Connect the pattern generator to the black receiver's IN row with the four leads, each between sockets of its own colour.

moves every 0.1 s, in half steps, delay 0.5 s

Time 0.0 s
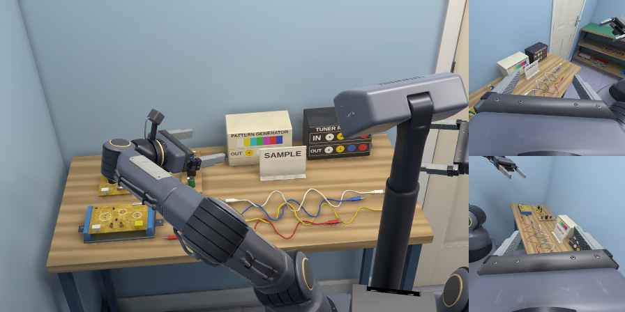C538 R598709516412520543535467588110e641674417 L477706519573533561563503423110e486680424

hold
R500494500 L500494500
R502480501e500482500 L500480500e500482500
R502464499e500464500 L501462498e500464500
R501452498e501454498 L502450499e501454498
R501448498e499456498 L502448499e500456500
R500452500e500458500 L500452500e500456500
R502458501e500458500 L500458500e500456500
R500470500e501458504 L502468501e500458500
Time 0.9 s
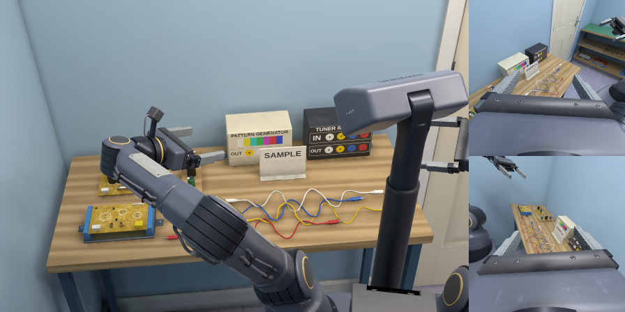C538 R598706516412520543535467588110e641673416 L477703519573533561563503423110e486679424

R500484500e501472504 Le500472500
hold
hold
R502498499
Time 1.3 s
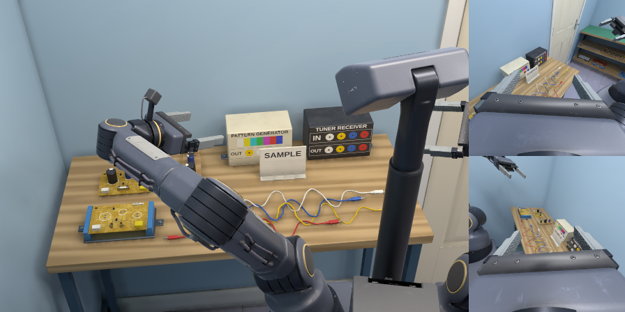C538 R598695516412520543535467588110e641664416 L477692519572533561563503423110e486670424

hold
L501498498 B500500501
B500505509
B500513525
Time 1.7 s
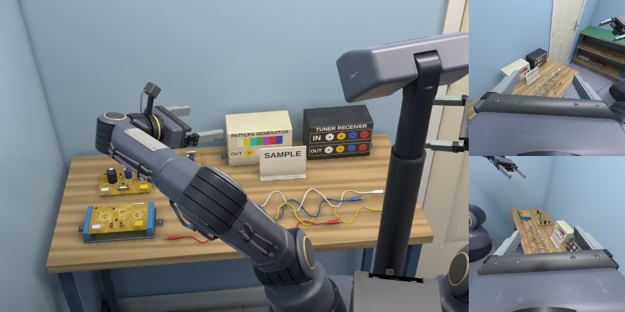C538 R598693516412520543535467588110e641657417 L477690519573533561563503423110e486664424

B500522543
B500528556
B499530560
B499528555
B500522544
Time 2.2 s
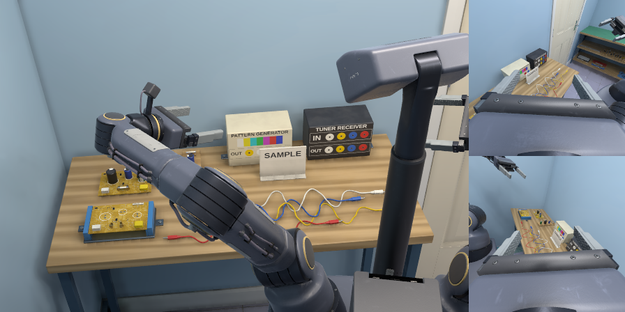C538 R597693516411520542534467588110e641658417 L477689518572533561564503423110e485664423

B500513527
hold
hold
hold
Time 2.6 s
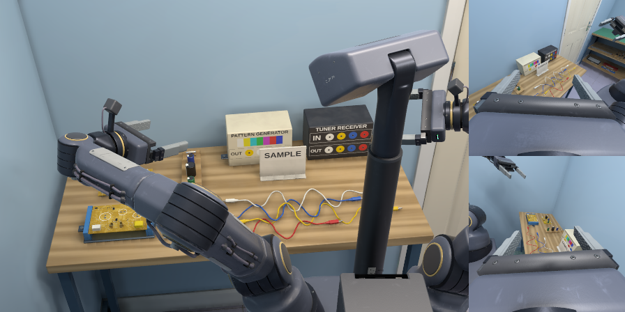C538 R573693522406520528521467592110e632658431 L454690506562533571575503434110e477664413

hold
hold
hold
hold
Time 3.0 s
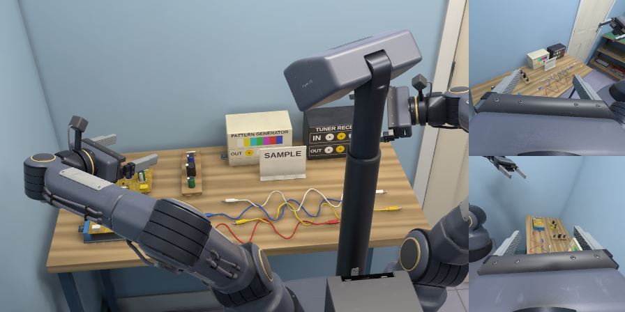C538 R559693523404520520512467594110e626658437 L441689496556533576580503440110e473664407

R503506486508502490500 L523504508502502513500
R500514470516502479500 L547508519505506528500
R497520455525502468500 L571512528508510543500
R494526449528502458500 L586516538510512553500
